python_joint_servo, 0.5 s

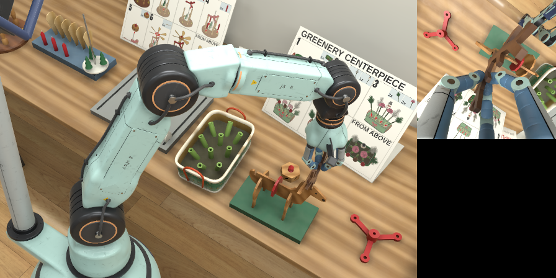R joints 45 17 84 3 71 -135, 354 -362 244, -3 -6 -100, 0 100 -6, 2, tips 0 -11 147, 6 5 144, -6 4 144. Torso joints 220. Base. Camera -354 -501 1161, 53 34 -78, 55 -84 0
arm.servo_j([0.781, 0.294, 1.474, 0.057, 1.231, -2.357])
arm.gripper.move(0.002)
arm.move_thumb(0.000, -0.011, 0.147)
arm.move_index(0.006, 0.005, 0.144)
arm.move_middle(-0.006, 0.004, 0.144)
torso.move(0.220)
base.move(0.000, 0.000, 0.000)

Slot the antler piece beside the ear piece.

arm.servo_j([0.778, 0.303, 1.498, 0.057, 1.198, -2.356])
arm.gripper.move(0.004)
arm.move_thumb(0.000, 0.010, 0.134)
arm.move_index(0.000, -0.010, 0.137)
arm.move_middle(0.000, -0.011, 0.137)
